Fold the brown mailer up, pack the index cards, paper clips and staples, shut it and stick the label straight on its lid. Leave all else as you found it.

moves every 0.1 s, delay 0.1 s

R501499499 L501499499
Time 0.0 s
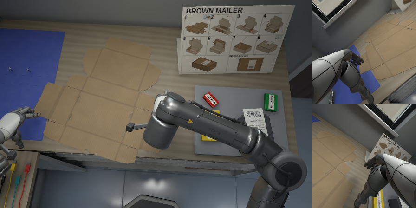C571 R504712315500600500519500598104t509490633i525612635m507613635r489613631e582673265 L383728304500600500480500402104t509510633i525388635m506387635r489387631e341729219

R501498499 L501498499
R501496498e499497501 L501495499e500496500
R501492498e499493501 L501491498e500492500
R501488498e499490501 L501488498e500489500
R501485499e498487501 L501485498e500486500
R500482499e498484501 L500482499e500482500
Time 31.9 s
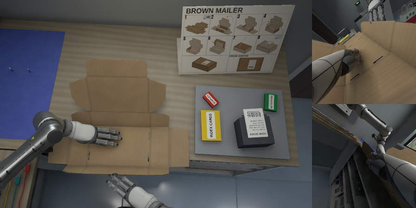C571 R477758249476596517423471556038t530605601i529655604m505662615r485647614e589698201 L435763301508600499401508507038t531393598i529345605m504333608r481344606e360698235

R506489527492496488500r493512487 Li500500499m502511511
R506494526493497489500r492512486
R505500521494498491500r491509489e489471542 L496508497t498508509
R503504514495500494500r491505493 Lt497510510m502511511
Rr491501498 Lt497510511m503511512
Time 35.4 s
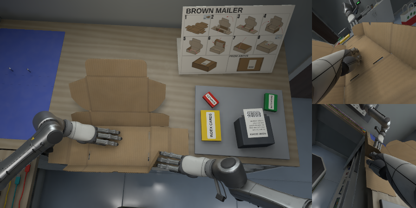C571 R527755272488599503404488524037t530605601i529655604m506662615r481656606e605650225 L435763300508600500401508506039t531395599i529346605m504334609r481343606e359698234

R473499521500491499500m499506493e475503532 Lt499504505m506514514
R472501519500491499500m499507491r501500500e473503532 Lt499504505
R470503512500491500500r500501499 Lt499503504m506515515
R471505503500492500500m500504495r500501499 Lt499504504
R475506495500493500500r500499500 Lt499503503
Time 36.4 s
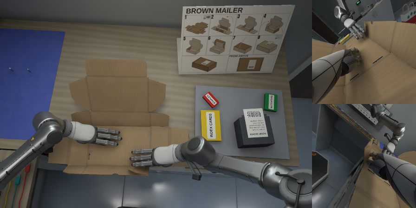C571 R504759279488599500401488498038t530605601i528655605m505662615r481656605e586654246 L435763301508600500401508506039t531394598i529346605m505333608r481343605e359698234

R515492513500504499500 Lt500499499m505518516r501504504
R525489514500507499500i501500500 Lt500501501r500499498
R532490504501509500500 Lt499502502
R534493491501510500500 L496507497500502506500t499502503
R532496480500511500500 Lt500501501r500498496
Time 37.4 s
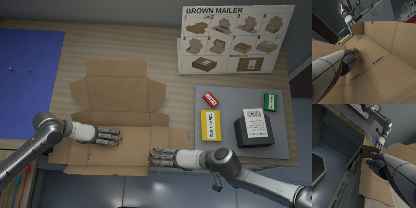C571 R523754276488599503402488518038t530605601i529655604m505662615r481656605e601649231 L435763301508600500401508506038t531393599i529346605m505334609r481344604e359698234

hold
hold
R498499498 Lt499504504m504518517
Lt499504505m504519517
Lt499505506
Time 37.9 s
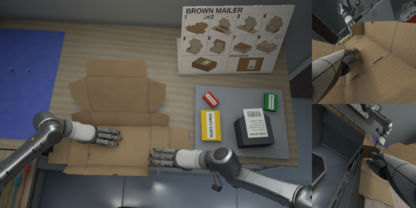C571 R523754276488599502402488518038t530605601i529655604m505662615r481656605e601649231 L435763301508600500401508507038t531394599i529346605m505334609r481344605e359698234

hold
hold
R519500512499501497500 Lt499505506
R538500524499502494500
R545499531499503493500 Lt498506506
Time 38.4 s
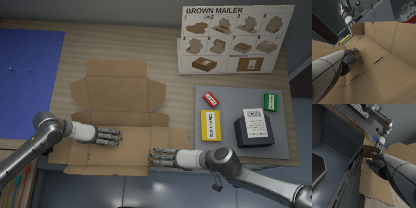C571 R526754277490599502402490519038t530605601i529655604m505662615r481656605e601648231 L435763301509600500401508507038t531394600i529346605m505335610r481344605e359698234

R542499533498503492500 Lt498506507
R531497541498502493500
R517496549499502493500 Lt499505505m505518516
R507496554499502494500 Lt499506506
R502495555499502494500
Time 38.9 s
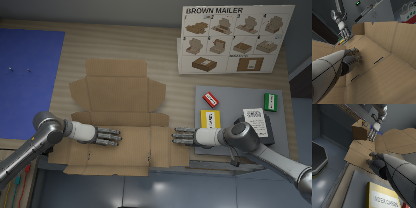C571 R545754295500600500403500523038t530605601i529655604m505662615r481656605e595643240 L435762301508600500401508507039t531395600i529346605m505335610r481344605e359698234

R499495555499501494500 Lt498506507
R494497552499501495500 Lt499505506m505517516
R475503536500501497500
R459508516
R468505492
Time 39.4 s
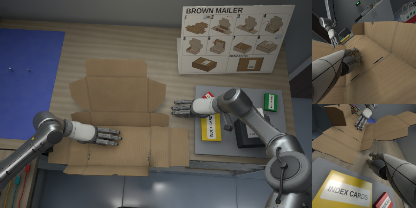C571 R545753323509600497404509525038t530605601i529655604m505662615r481656605e575648256 L435763301509600500401509507039t531395600i529346605m505334610r481344605e359698234

R486499474502499501500
R497495466502499503500
R498494465501499504500 Lt499505506m504518516
R491493469501498505500
R484493473501498506500
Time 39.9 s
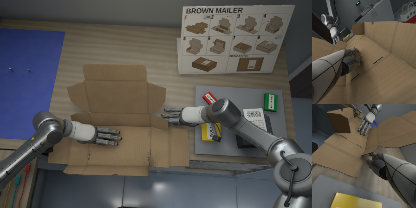C571 R534753314507600499403507525038t530605601i529655604m505662615r481656605e582644252 L435763301508600500401508507040t531396600i529346605m505334610r481344605e359698234

R481495475501497506500 Lt499504505
R479497476501496506500i501500500
R480504484501496507500 Lt499503504
R480510495501495507500 Lt499502503
R477512500500496506500m500503496 Lt500501502
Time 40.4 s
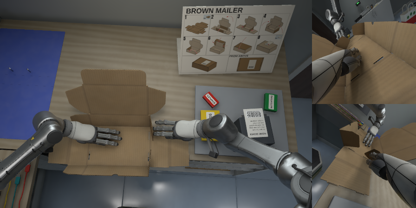C571 R525751302497600501402497520037t530605601i528654605m505662615r481656605e589646246 L435763301508600500401508507039t531395600i529346605m505334610r481344605e359698234

R473511500500497504500 Lt500500501
R472508497501499503500m501504495 Lt500500501
R473505494r500500501
R477504497500501500500 Lt499502502
R481504501500502500500r500500501
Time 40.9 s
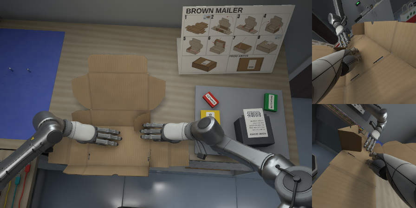C571 R511757301488599502402488516037t530605601i529655605m505662615r481656605e584655248 L435763301508600500401508507038t531393599i529346605m505334610r481344605e359698234

R482504504500502500500r500501499 Lt499503503
R484503504500502500500
R490501502r500500499
R499500500r499501498
R511497497501499500500r499501499 Lt500502502m504519517
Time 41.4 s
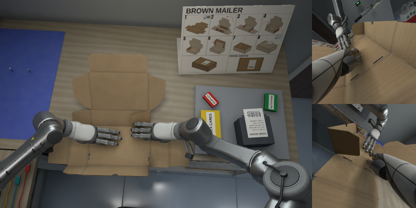C571 R502759302488599502403488519037t530605601i529655605m505662615r481656606e579658251 L435763301508600500401508507038t531394599i529346605m505334609r481344605e359698234

R521494494501498500500 Lt500501501
R526493496500498499500
R527494500499498499500
R527494505499499498500r500499501
R526492505499501497500r500499501 Lt500500501
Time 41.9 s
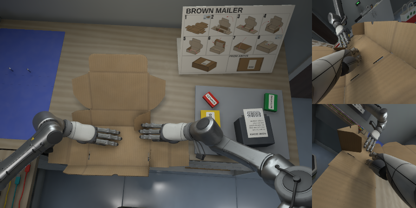C571 R513757301488599502402488516037t530605601i529655605m505662615r481658604e585654247 L435763301508600500401508507039t531394599i529346605m505334609r481344605e359698234

R521488496499502496500 Lt500499500m504519518
R516486486499503495500 Lt500499498
R509490488 Lt500500499
R503495495 Lt500501501m504519518
L497507497t499502503m504520518
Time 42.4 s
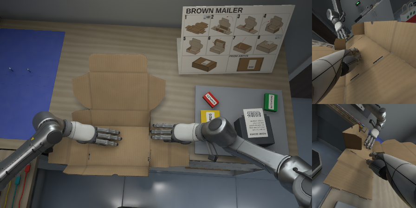C571 R523751299495600502402494519037t530605601i529655605m505662615r481657605e590646245 L435763301509600500401508507037t531393597i529346605m504333609r481344605e359698234

Lt499502503
Lt500501501
Lt500501501m504519517
R507501490500499501500
R521503474501498505500 Lt499502503m504519517
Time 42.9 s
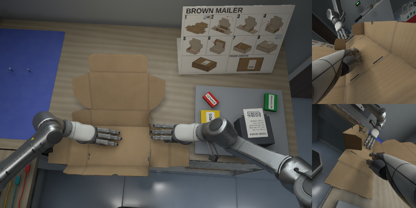C571 R524751298494600501402494519037t530605601i529655605m505662615r481657605e590645245 L435763301509600500401509507038t531394599i529346605m504334610r481344605e359698234

R529495465501498507500 Lm504520517
R527480465501499508500
R519465472501501507500e527479467
R512456478501502506500e523472470 Lt499503503
R505462486500502505500e515476479 Lm505519516
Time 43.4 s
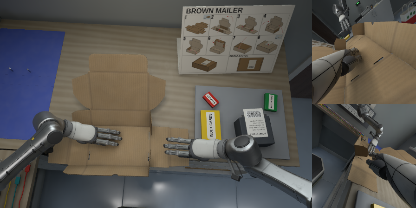C571 R536741283483598504403482517038t530605601i529655605m505662615r481657605e605642227 L435762301509600500401509507038t531394600i529346605m504335611r481344605e359698234

R501480494
Lt500502502
R499500500500500500500 Lt499503504m505520517
hold
Lm505520518
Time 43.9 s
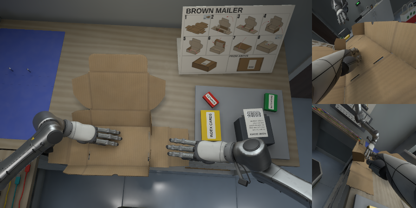C571 R536734280480598504404479519038t530605601i529655605m505662615r481657605e609636222 L435763301509600500401509507038t531395599i529346605m505335610r481344605e359698234

R499499500t499497503i500498502 Lt499502503m505520518
Rt494478519i499489511m500498501r501497503 Lt499503504
Rt487442534i497475521m501483512r503489511 Lt499504504m505519517
Rt482407530i497468524m501467518r505479517 Lt499504505
Rt484409513i497470518m501457515r506470519
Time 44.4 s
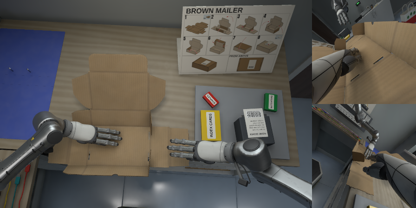C571 R536734280480598504404479519060t522568629i527637621m506650625r483649613e609636222 L435763301509600500401509507038t531394600i529346605m505335610r481344605e359698234

Rr505471514
Rt496473495i499491504m500485502r503479508
Rm500496500 Lt499505505
Lt499505506
R497500497500501502500t501504501i500497501m500496500r500495500
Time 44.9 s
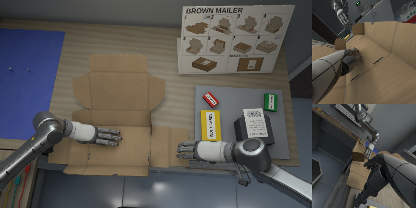C571 R537734280480598504404479519104t509491633i525612635m506613636r489614631e609636222 L435763301509600500401509507039t531395600i529346605m505335610r481344605e359698234

R493502492502503505500t501508501i500493501m500493500r500492500 Lt499504505
R490504488503505507500t502510500i500490500m500490500r500490500 Lt499505506
R489505487503505508500t502510500i500490500m500490500r500490500 Lm505518516
R489505487503505508500t501509500i500491500m500489500r500490500 Lt498506506
R489504488503506508500t501509500i500491500m500489500r500490500
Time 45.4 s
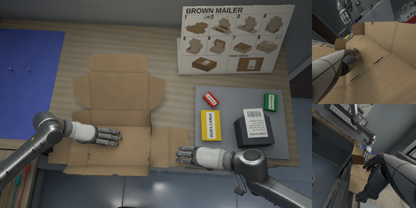C571 R532736276470595509408468524081t511503634i525600636m506601635r489601631e612643215 L435763301509600500401509507038t531395600i529346605m505335611r481344605e359698234

R489504488503506508500t502510500i500490500m500489500r500489500
R489505487503505509500t502510500i500491500m500490500r500489500 Lt498506507
R489505487504505509500t500503500i500496500m500495500r500495500 Lt498507508
R489505487504506508500t500502500i500496500m500495500r500495500 Lm505517516
R489506487503506508500t500502500i500496500
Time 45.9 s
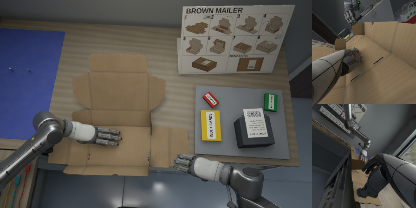C571 R526738270457588518417453531056t513515634i524588636m506586636r489587631e614656201 L435762301509600500401509507039t530396600i529346605m505335611r481344605e359698234

R488506488503505508500t501503500r500498500 Lt498506507m505517515
R489508490503506508500t500507499i500496499m500498499 Lt499505506
R489513491503507507500t500501500i500499500m501500500 Lt499504505
R491519494503507505500 Lm505516515
R494524499502507503500m500501500 Lt499503503m505516515
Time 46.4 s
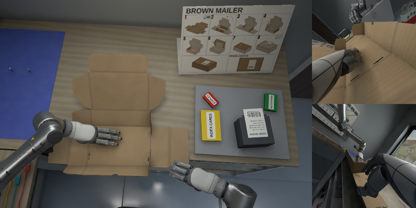C571 R521743265447580528428441537048t513519634i524583636m507583635r489584631e612671187 L435762301509600500401509507039t530396600i529346605m505335611r481344605e359698234

R497527503501507502500 Lt500502502
R498528505500506500500 Lt500501502m505517515
R498522508500504500500 Lt501498498m505517515
R498509513 Lt500500501
R498501516500501499500 Lt500499498
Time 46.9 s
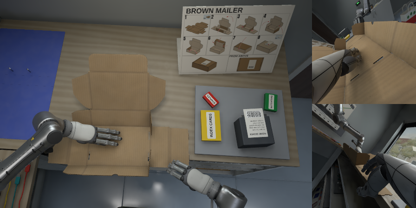C571 R520756268448579534434438543050t513518634i525583636m506584635r489584631e604686181 L435763301508600500401508507038t531394599i529346605m505334609r481344605e359698234

R497498517 Lt500499499
R497498516
R498498517 Lt500501502
R499499513 Lt499502503m505518517
Lt500501502
